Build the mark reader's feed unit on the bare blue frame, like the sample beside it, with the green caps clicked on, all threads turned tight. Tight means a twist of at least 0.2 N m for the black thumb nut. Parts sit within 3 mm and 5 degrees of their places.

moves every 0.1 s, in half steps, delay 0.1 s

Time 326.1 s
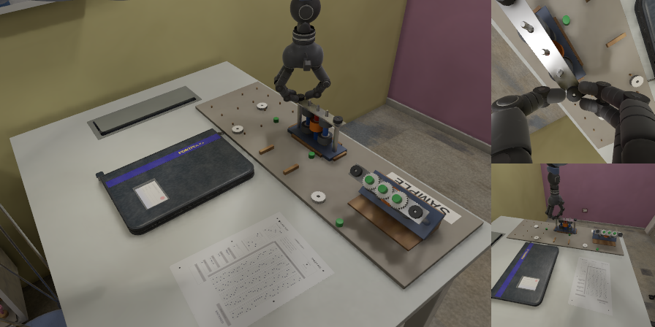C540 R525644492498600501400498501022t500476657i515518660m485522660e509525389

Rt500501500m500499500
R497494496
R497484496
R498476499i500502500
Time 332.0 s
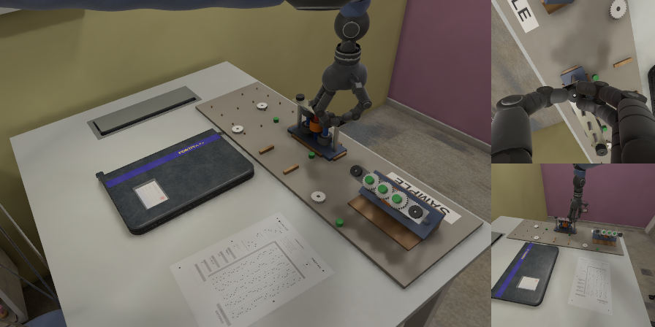C540 R547644459498600500401498487011t500482658i515514659m485516659e512522363

hold
R496494500498516499500
R496494500500530500500
R496494500500524500500
hold
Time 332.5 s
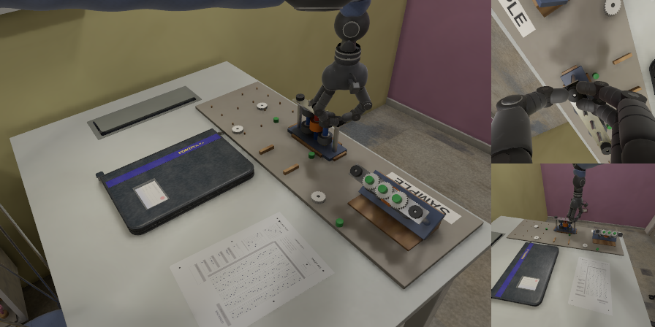C540 R547644459498600501400498499011t500482658i515514659m485516660e512522363

hold
Rt500511494i500493496m500490495
Rt500504499i500498499m500496499
Rt500499500i500501500m500501500
Rt500498500i500502500m500502500
Rt500497499i500504499m500503499
Rt500496499i500504499m500504499
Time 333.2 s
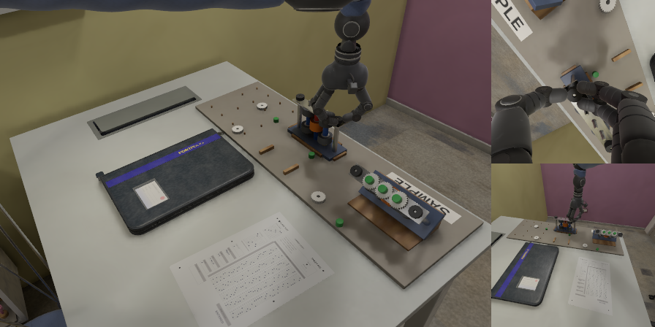C540 R547644459498600500400498501016t500479659i515516660m485518660e512522363

Rt500496500i500507500m500504500
Ri500507500
Rt500500501i500506501
Ri500502500
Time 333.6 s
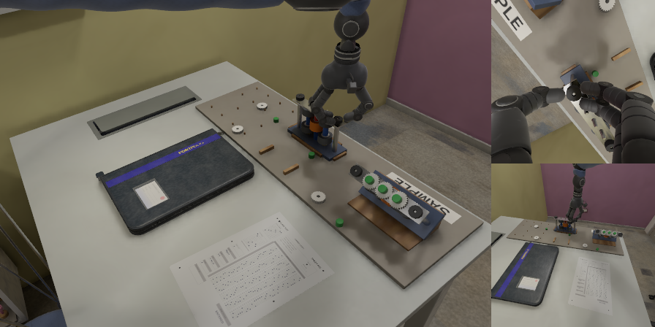C540 R547644460498600500400498501025t500475658i515523659m485522660e512522364

R499496497500494500500i500499500
R498496499500468500500
R496496498501442498500e502496514
R496496500501430498500
